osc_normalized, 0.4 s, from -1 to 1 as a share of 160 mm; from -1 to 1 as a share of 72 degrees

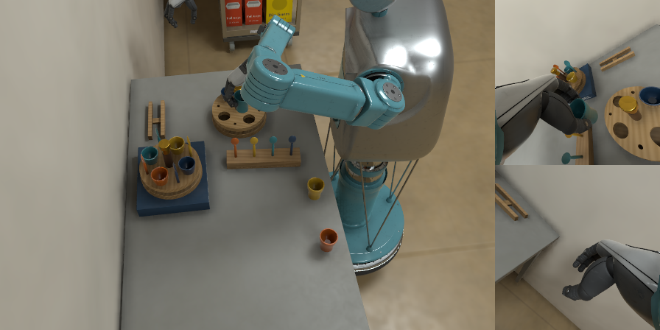R 673 -255 138, -1 0 -100, 95 32 -1, 44, tips 15 17 125, 21 76 126, 5 76 125. L 423 111 177, 0 0 -100, -80 -59 0, 39, tips 15 -21 125, 21 -74 125, 4 -74 125. Base. Camera 273 1056 1170, 9 -58 -81, -99 -12 -2

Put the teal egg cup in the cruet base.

[0.000, 0.000, 0.000, 0.000, 0.000, 0.000, 0.07, 0.000, 0.000, 0.000, 0.000, 0.000, 0.000, 0.000, 0.000, 0.000, -0.062, -0.191, -0.363, 0.000, -0.003, -0.029, 0.50, 0.000, 0.000, 0.000, 0.000, 0.000, 0.000, 0.000, 0.000, 0.000, 0.000, 0.000, 0.000]
